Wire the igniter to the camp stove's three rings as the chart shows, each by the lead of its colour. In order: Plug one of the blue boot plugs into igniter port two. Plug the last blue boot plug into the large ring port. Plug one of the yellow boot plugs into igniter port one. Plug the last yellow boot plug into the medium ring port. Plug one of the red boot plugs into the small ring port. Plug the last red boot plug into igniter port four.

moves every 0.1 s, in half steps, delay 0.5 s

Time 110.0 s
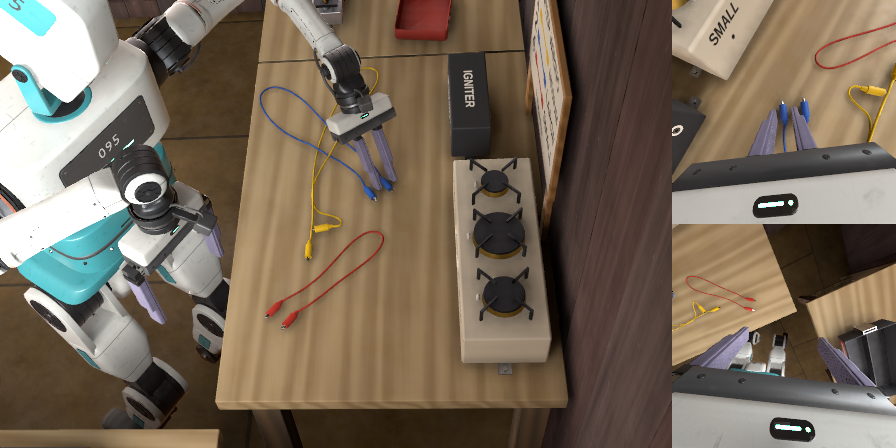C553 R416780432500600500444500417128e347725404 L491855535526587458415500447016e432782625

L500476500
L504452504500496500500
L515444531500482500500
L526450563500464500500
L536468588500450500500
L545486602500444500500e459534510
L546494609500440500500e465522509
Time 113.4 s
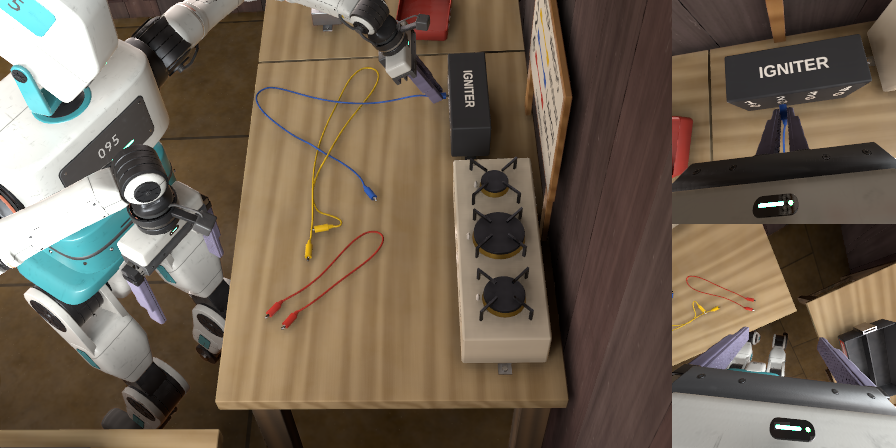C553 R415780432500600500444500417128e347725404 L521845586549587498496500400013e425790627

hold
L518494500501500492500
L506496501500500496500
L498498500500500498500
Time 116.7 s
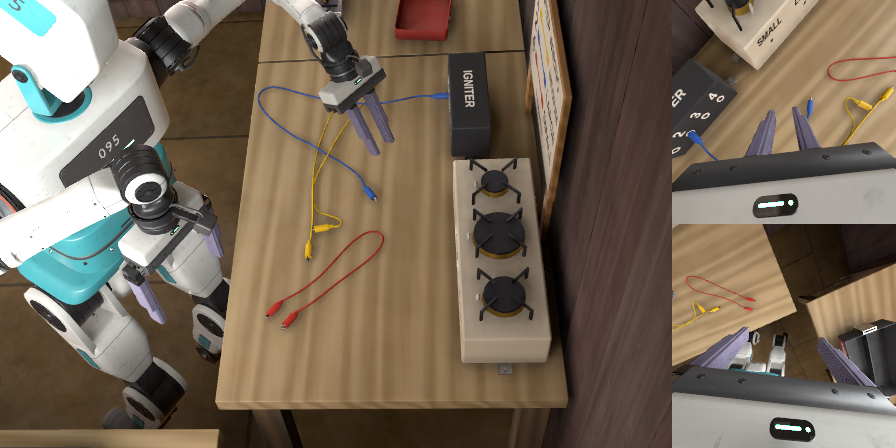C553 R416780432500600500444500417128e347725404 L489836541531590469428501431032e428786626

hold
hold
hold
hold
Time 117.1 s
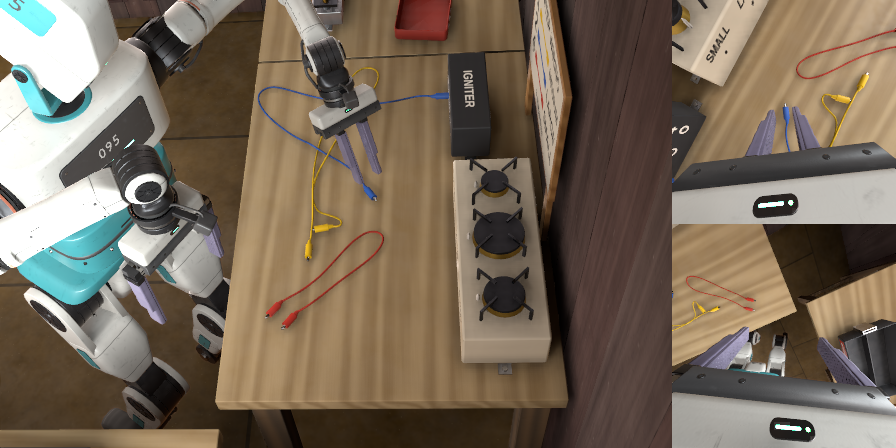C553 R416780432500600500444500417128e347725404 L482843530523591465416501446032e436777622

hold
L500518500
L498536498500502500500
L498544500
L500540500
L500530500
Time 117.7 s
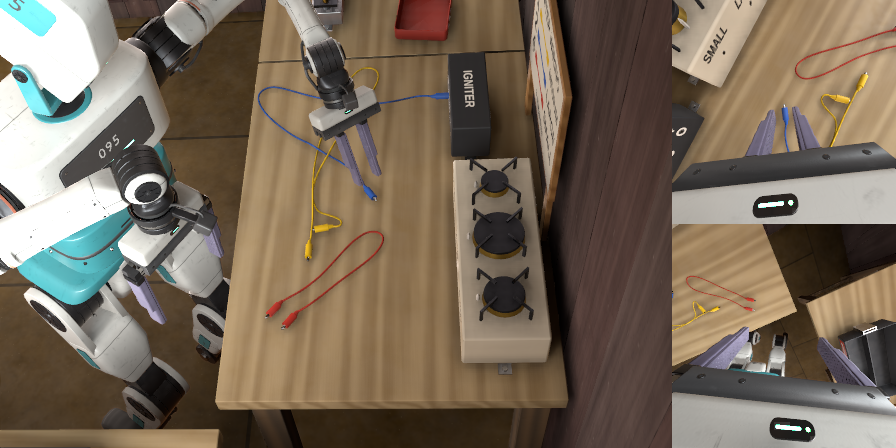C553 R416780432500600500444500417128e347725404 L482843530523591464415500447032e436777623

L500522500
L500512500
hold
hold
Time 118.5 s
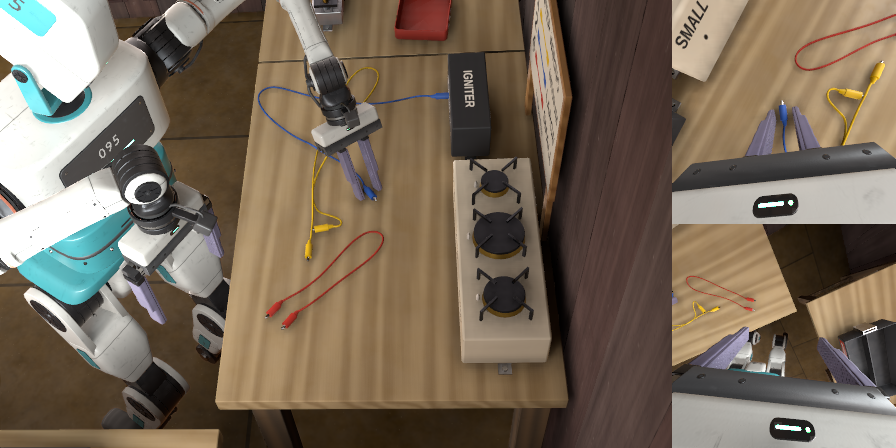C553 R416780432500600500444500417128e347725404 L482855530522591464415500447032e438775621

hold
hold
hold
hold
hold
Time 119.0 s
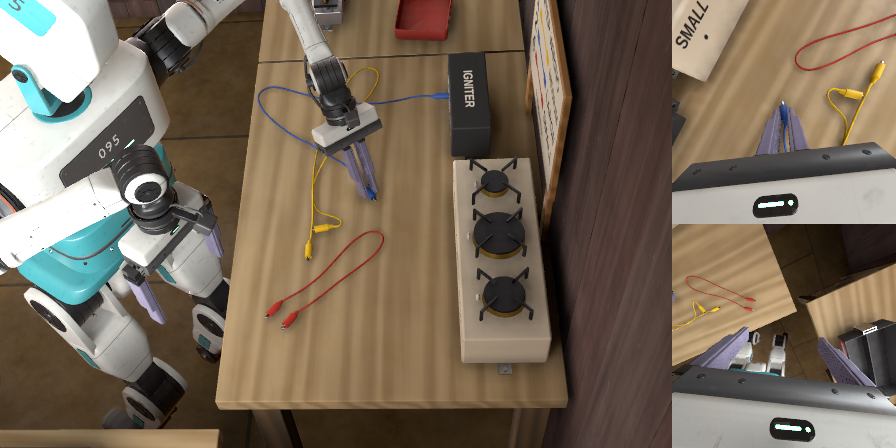C553 R416780432500600500444500417128e347725404 L482855530522591464415500447013e438775621

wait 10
Le502492498
hold
Le500502500
Re500506500 L499494494496502498500e509442491
L500486498490500495500e505400486
L505478510487498491500e491382493
L508474523483494490500
L508472523483492490500
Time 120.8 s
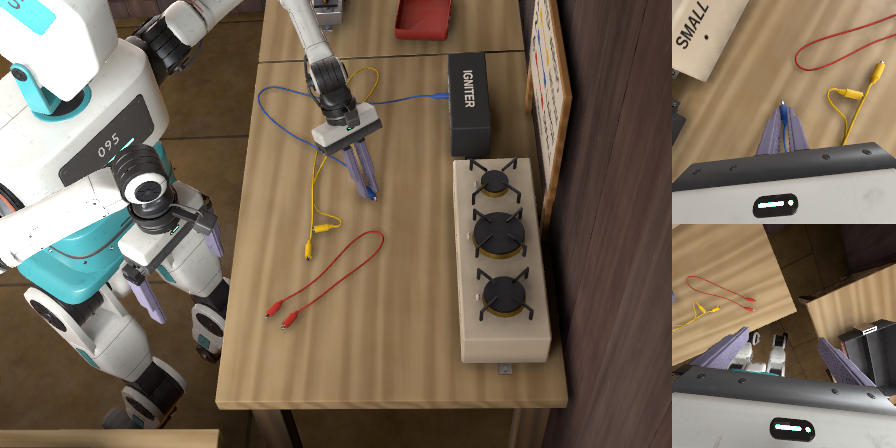C553 R416779432500600500444500417128e347725404 L482855530522591464415500447013e439773621

L517466493483482488500
L528460454483470488500
L535466445489466491500
L532480455496470496500e517670491
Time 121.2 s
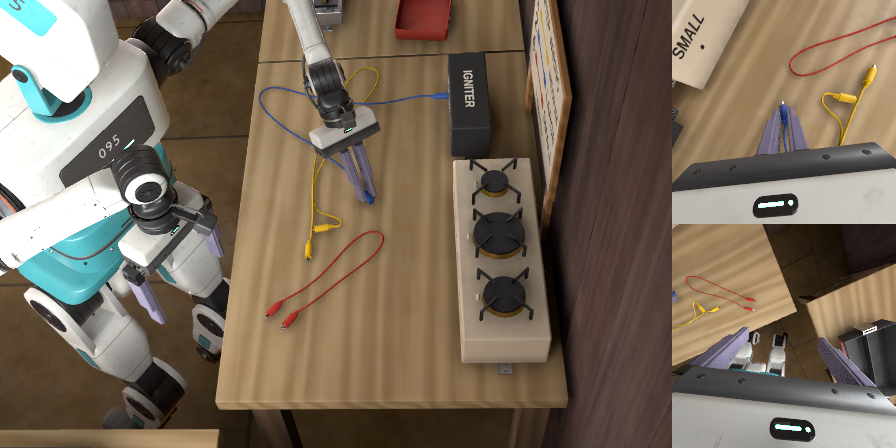C553 R416780431500600500444500417128e347725404 L481853527523589460414500450013e440764619

L527490462500474500500e519672464
L526490460502474502500e528644438
L530492453505470507500
L536490439507462509500
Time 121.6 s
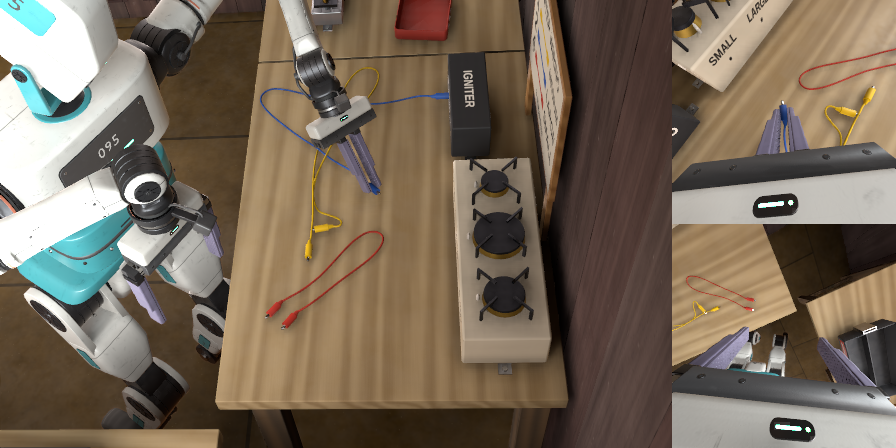C553 R415780432500600500444500417128e347725404 L485846525537580453421500438013e437761621

L539486427507456511500
L541484421507452515500e561530333
L541486419507450517500e560482345
L543486420505450516500e551450362
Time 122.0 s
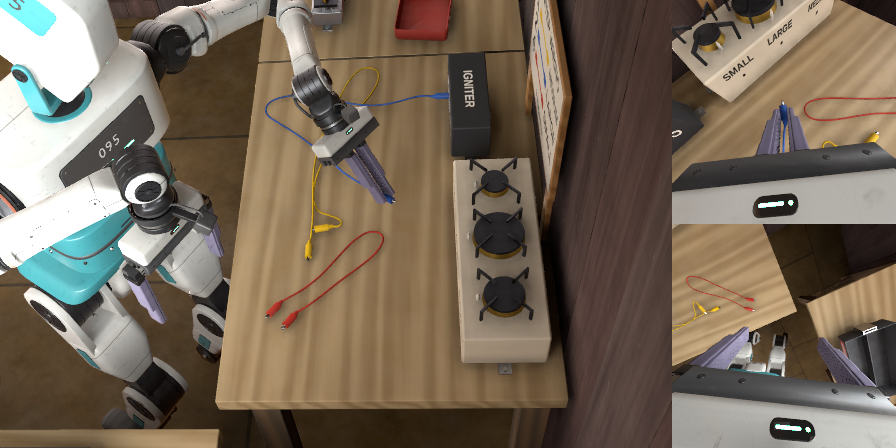C553 R416779432500600500444500417128e347725404 L492842515547579461437499423013e441796614

L542498432503460512500e536442395
L538520457501474508500e519454443
L532536481498488504500e512470483
L523536494e506488505
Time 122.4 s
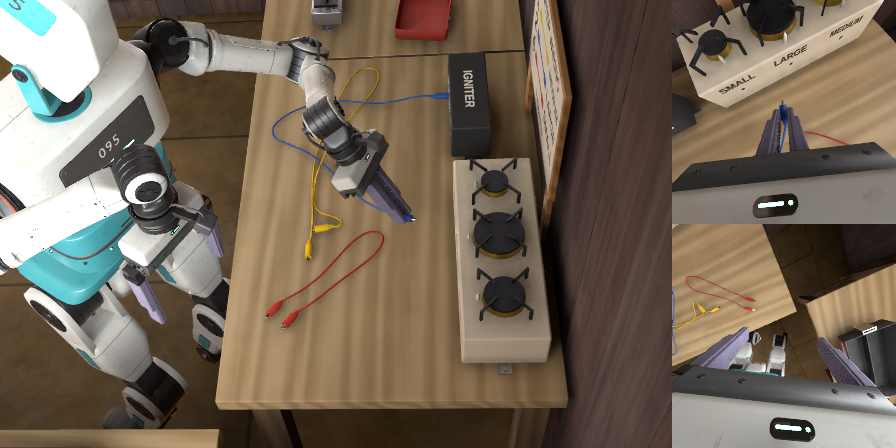C553 R416780432500600500444500417128e347725404 L499840502549585478460499408013e455812580

L514526501498500500500e501500508
L506512501
hold
hold
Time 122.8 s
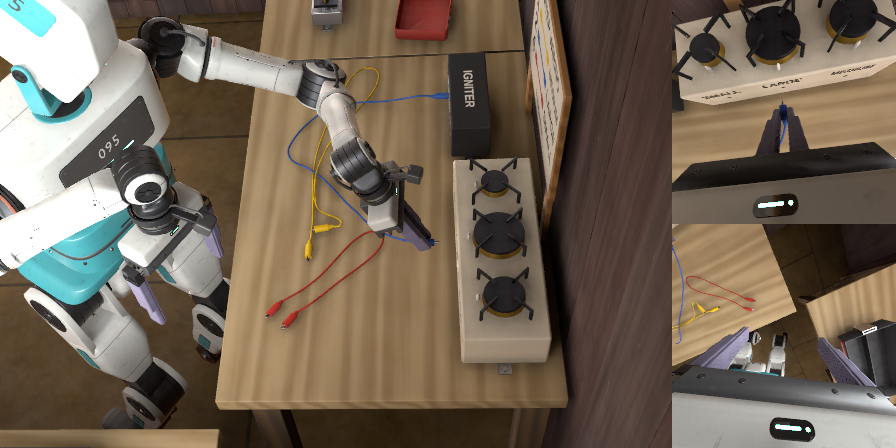C553 R415780431500600500444500417128e347725404 L509839485542591499495501400013e463801556

hold
hold
hold
L510500499
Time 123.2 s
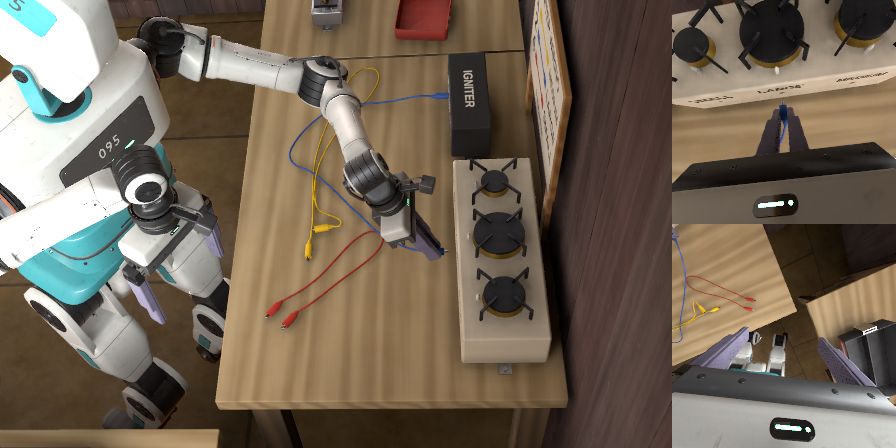C553 R416780432500600500444500417128e347726404 L513845485542591499497500400013e464799556

L518500498
L518500498
L514500497
L514500499
L514498499498500498500
L520498502498500496500
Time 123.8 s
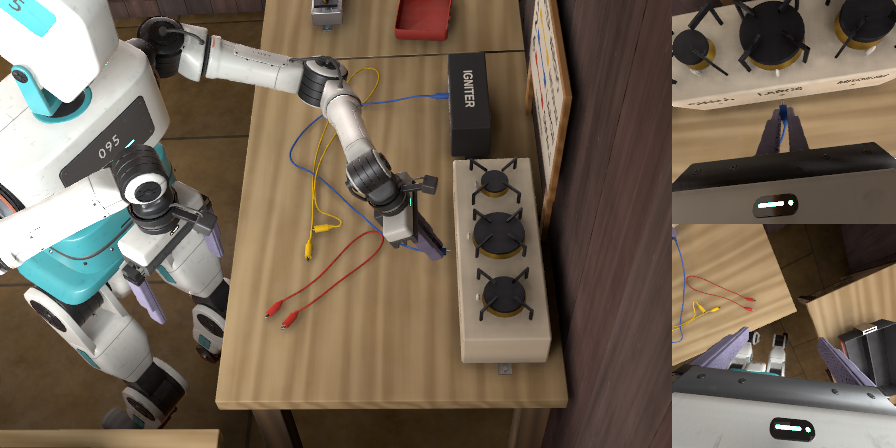C553 R416780432500600500444500417128e347726404 L514845485542591499496500400013e464799556

L528498503499500494500
L534498503499498492500
L540498506499498490500
L536498505
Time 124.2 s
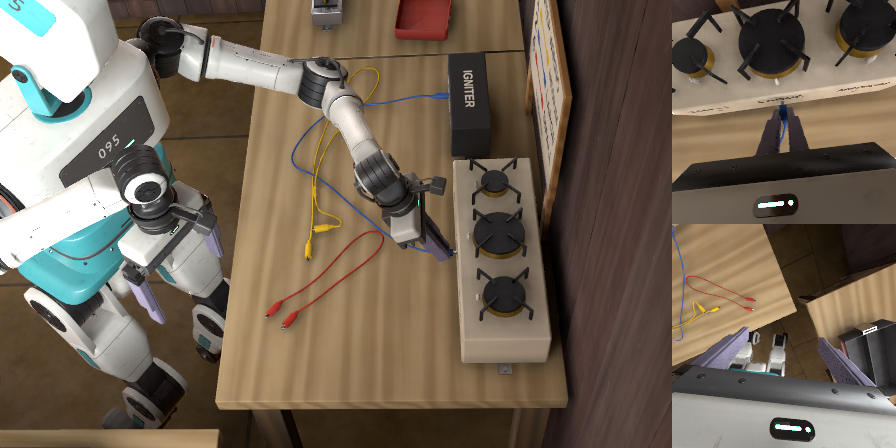C553 R415780432500600500444500417128e347726404 L517845484541591498496500400013e464799554

hold
L536498505499498488500
hold
hold
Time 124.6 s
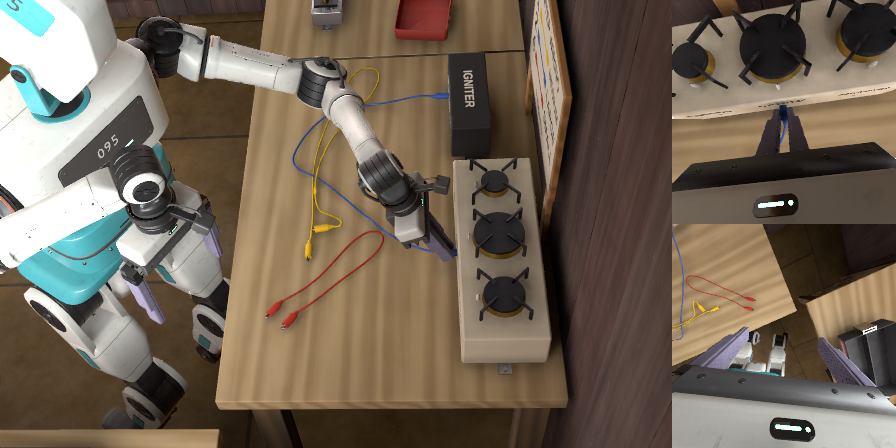C553 R415779432501600500444500417128e347726404 L519845484542591498496500400013e464798554

L522498504499498494500
L508498501498498496500
L500500500500498498500
L494500501
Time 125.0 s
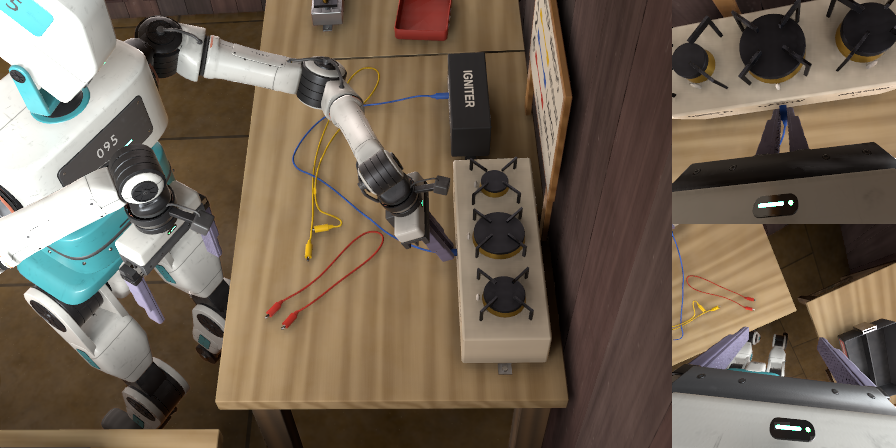C553 R415779432501600500444500417128e347726404 L519845484542591498496500400013e464798554

L494500501
L494500501500500500500
hold
hold
L494500499500500502519
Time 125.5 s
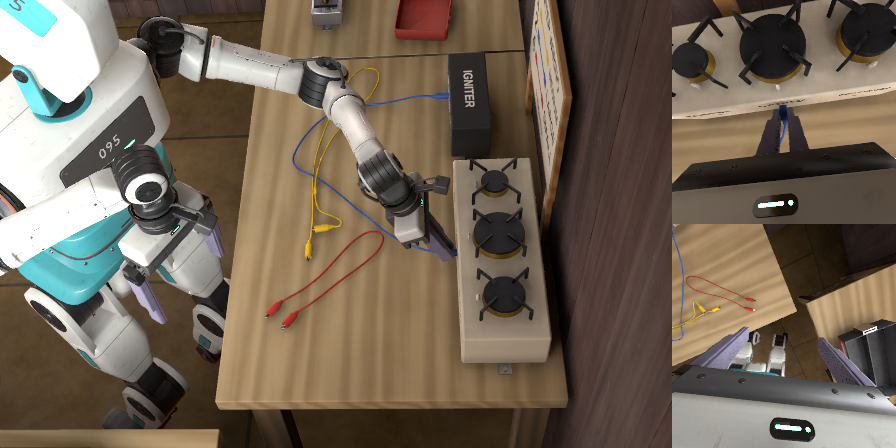C553 R416780432500600500444500417128e347726404 L519845484542591498496500400013e464798554

hold
hold
hold
L498500502
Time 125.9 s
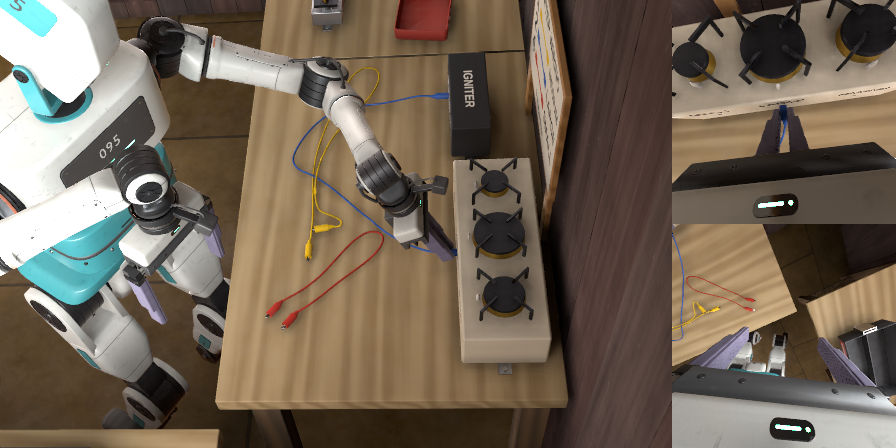C553 R416780432500600500444500417128e347726404 L519845484543590498496500400013e464799555

hold
hold
hold
L490482501
L476464502502502500500
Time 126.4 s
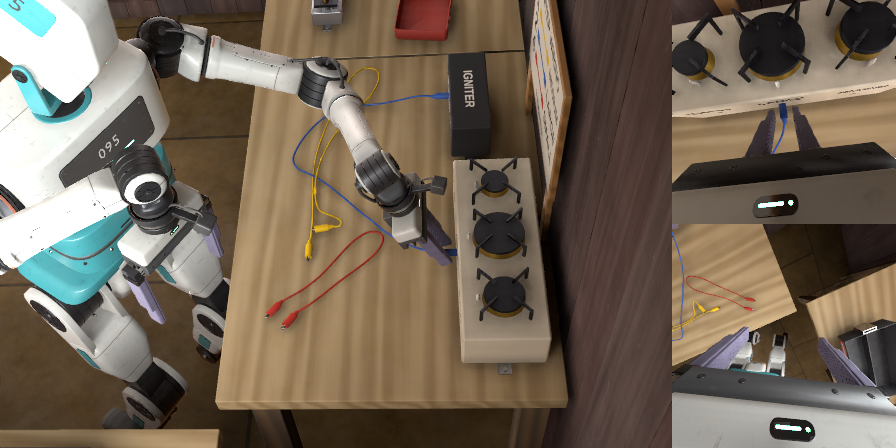C553 R415780432500600500444500417128e347726404 L518845484543590498496499400032e464799555

L456448502502510500500
L437448504500524500500
L423466509500544500500
L412490514502564502500
L408502516502572502500
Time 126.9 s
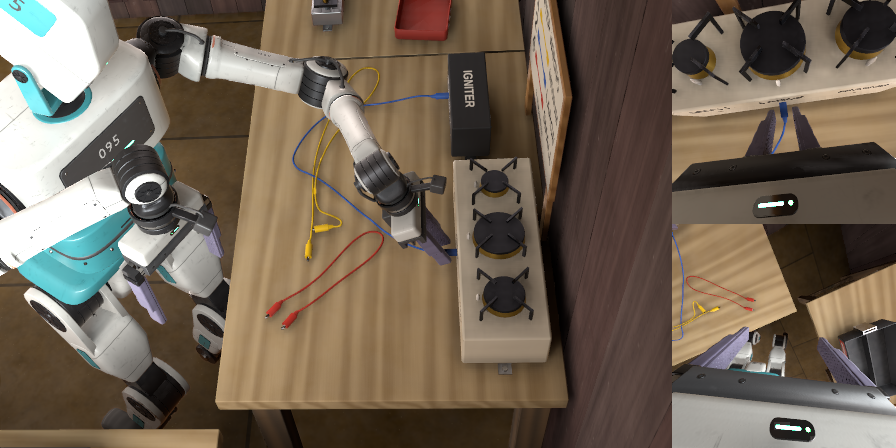C553 R416780432500600500444500417128e347726404 L517844484542591498496500400032e464798555

L406506516500574502500
L404508515500574502500
L404506517502574502500
L404506519502576502500
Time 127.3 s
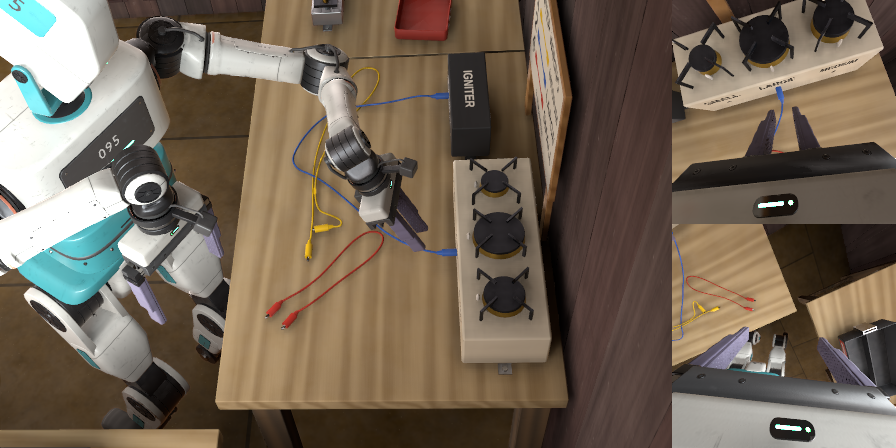C553 R415780432500600500444500417128e347726404 L504834485542590490477500403032e465796563

L404510519500574502500
L406520518500572502500
L412530518500568502500
L430534516500552502500
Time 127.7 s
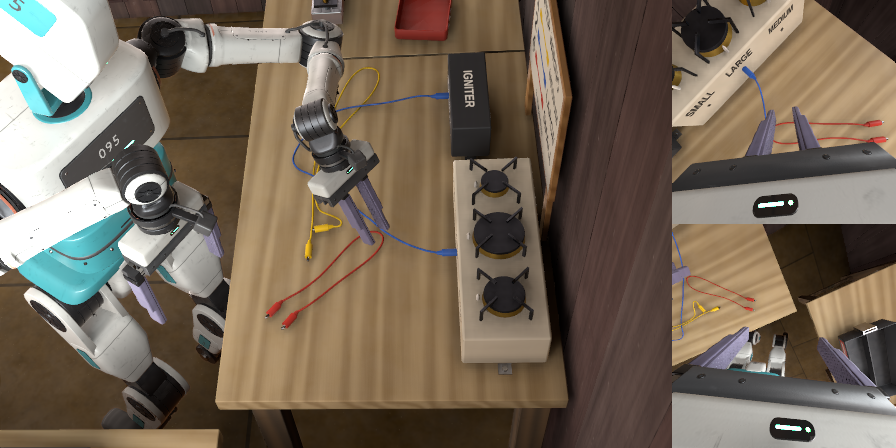C553 R416780432500600500444500417128e347726404 L484834489531590470429501429032e462797581

L455532512500534502500
L478520504502518502500
L494506501
hold
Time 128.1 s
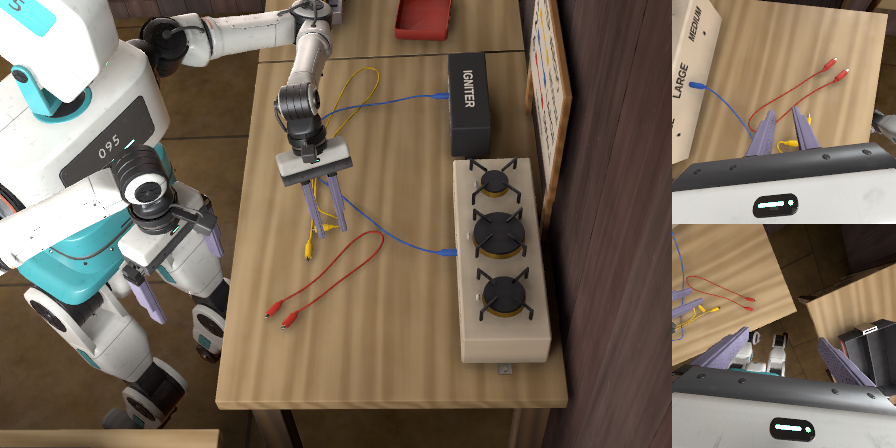C553 R415780432500600500444500417128e347726404 L463837494511591459402501478032e457795594

hold
hold
hold
hold
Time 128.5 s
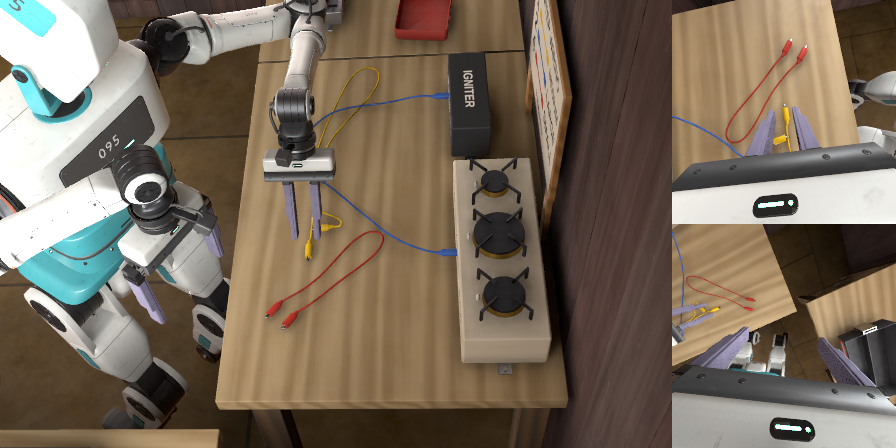C553 R416780432500600500444500417128e347726404 L452843496498591458400501507032e454795598

L500520500
L500538500498498500500
L500544500
L500540500
L498532500
L500522500
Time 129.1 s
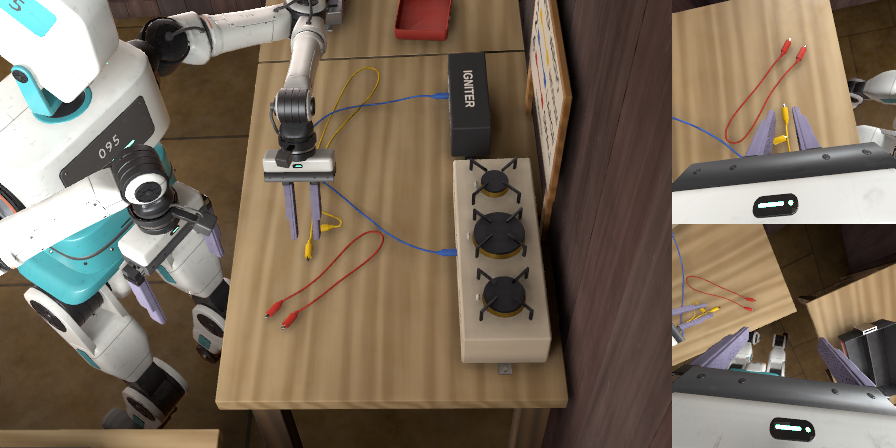C553 R416780432500600500444500417128e347726404 L452843496497591458400500507032e454795598

L500512500
hold
hold
L500502500500500500469
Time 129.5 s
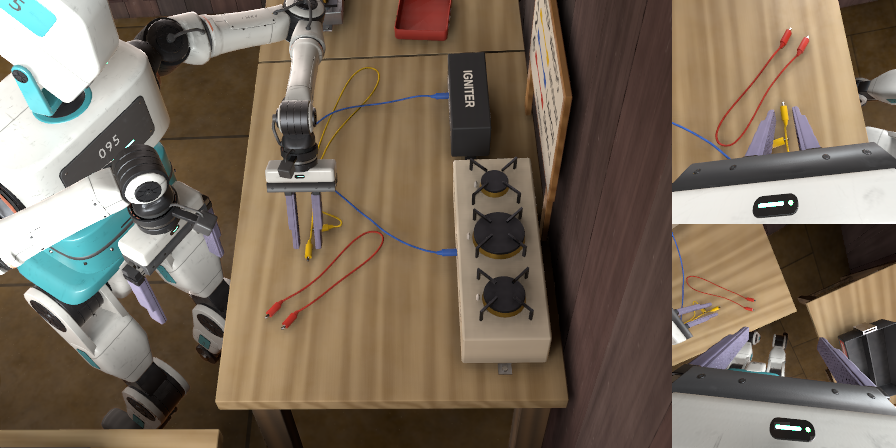C553 R416780432500600500444500417128e347726404 L452851496498591458400500506032e453798600

hold
hold
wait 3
L502502500
hold
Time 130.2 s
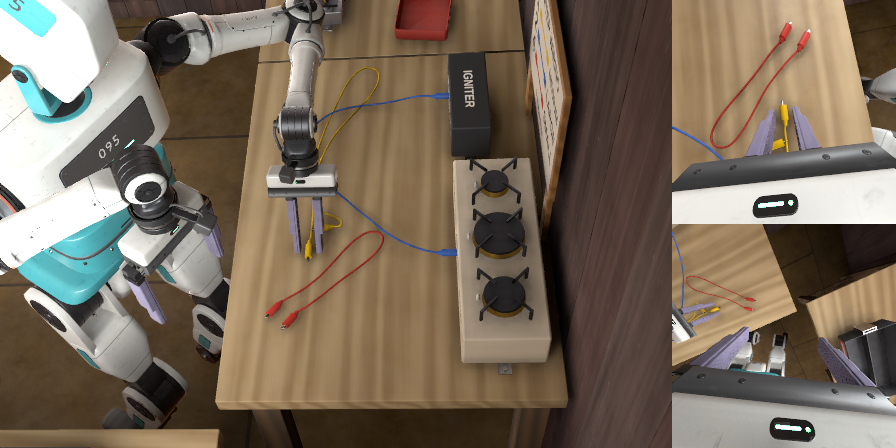C553 R416780432500600500444500417128e347726404 L452855496498590457400501506032e452799600

hold
hold
L502478500
L504452502500498500500
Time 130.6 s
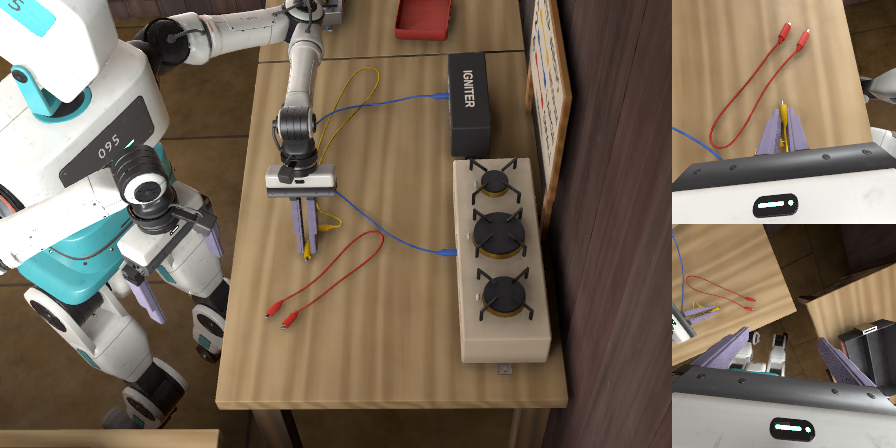C553 R415780432500600500444500417128e347726404 L451855496498590457400500506013e452799600

L513432517500492502500
L523428536500484502500
L539452562500472500500
L551480581500462500500
L556494591498458500500
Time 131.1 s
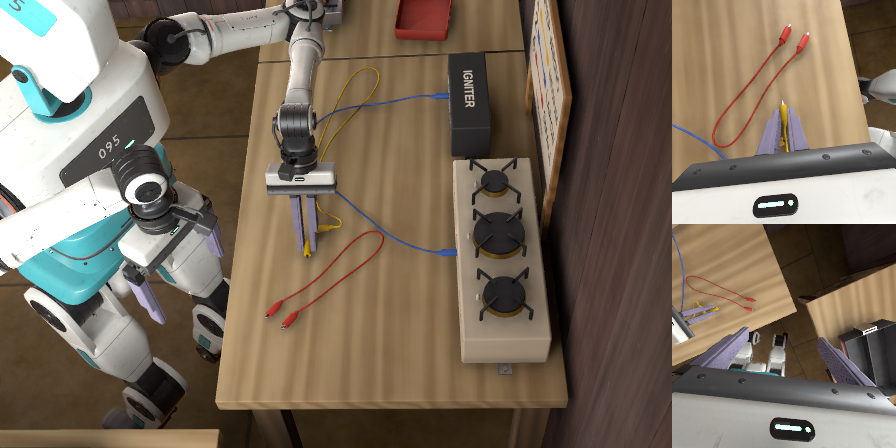C553 R416780432500600500444500417128e347726404 L451851496498590457400500506013e452798600

L556498593498458500500
L558498594500458500500
L558498594500458500500
L558498594500458498500
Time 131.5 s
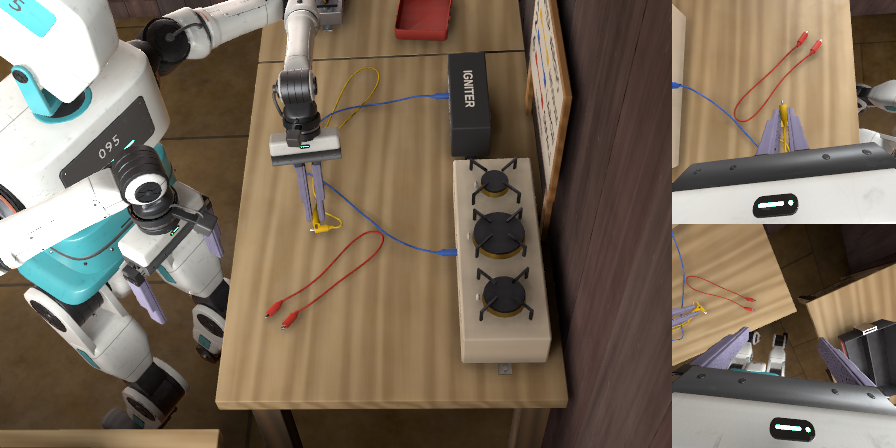C553 R416780432500600500444500417128e347726404 L458839507505590457401500489013e450789607

L558498596500458498500e444442521
L558498596500458498500e450456516
L556496595498458498500e457464508
L556496595500458498500
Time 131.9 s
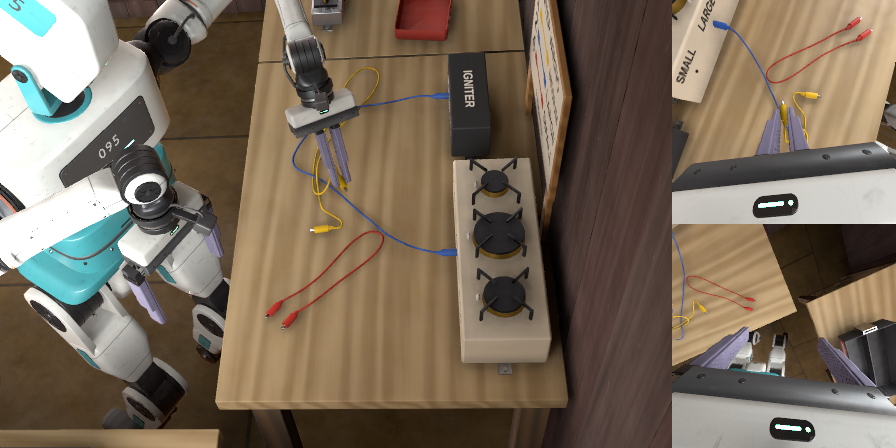C553 R416780432500600500444500417128e347726404 L471838527518590460410499457013e435769623

L556498595500458498500
L555498597500458500500
L555498597500458500500
L553496597500458498500
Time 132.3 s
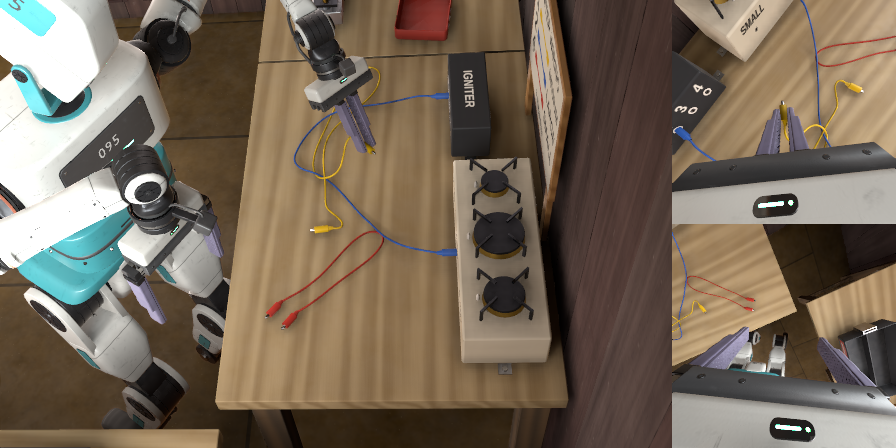C553 R416780432500600500444500417128e347725404 L484838549531589467428500430013e422756628

L553498597502456498500
L556498595502458498500
L554504589500460498500
L548522567500472498500
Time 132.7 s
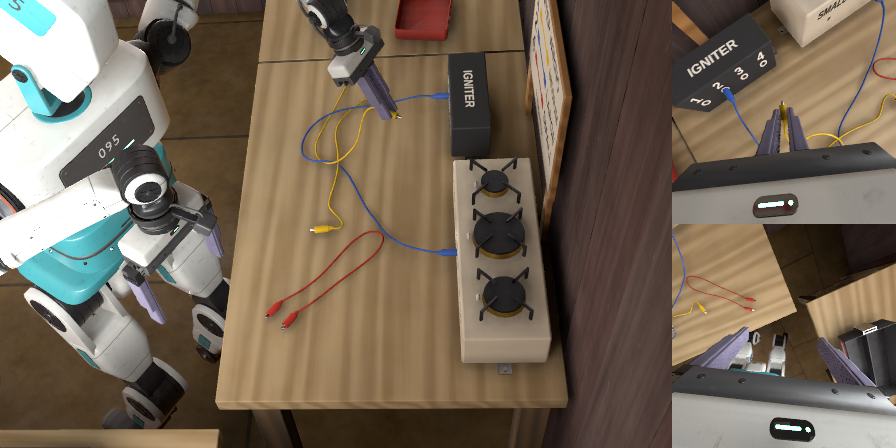C553 R416780432500600500444500417128e347726404 L496837570540589478454499411013e416750629

L541536538502484498500
L531538515
L520530502
L508516499
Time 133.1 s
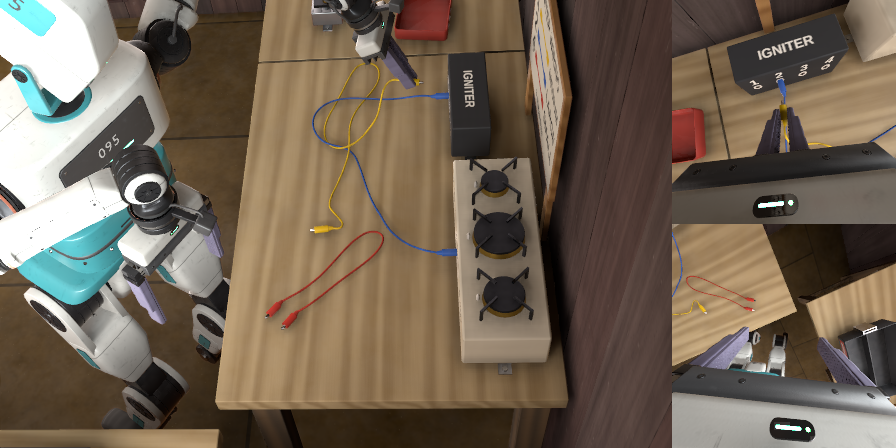C553 R416780432500600500444500417128e347725404 L509837592546589493485499401013e416749629

hold
hold
hold
hold
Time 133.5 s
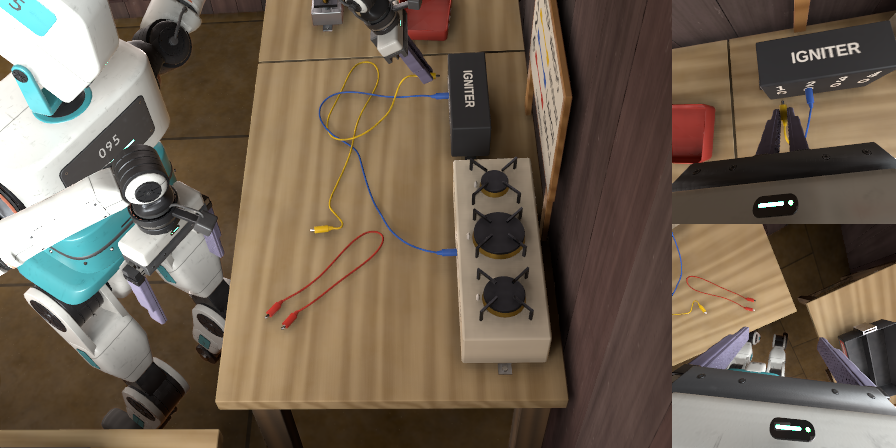C553 R416780432500600500444500417128e347725404 L517844599547588498496500400013e422754628

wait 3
L508498499
L516498499500498498500
L516498499
L514500499
L514500499
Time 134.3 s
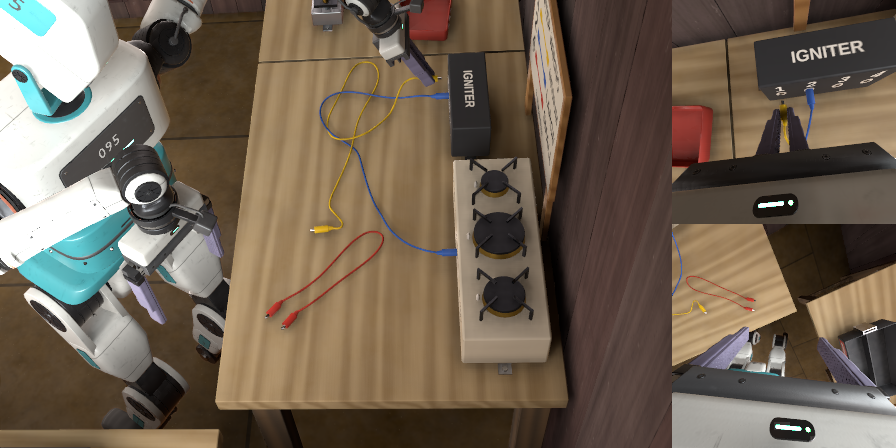C553 R416780432500600500444500417128e347725404 L517845599547588498496500400013e423755628

L514500499
L520496500498500498500
L526494498499500494500
L534490497501500488500
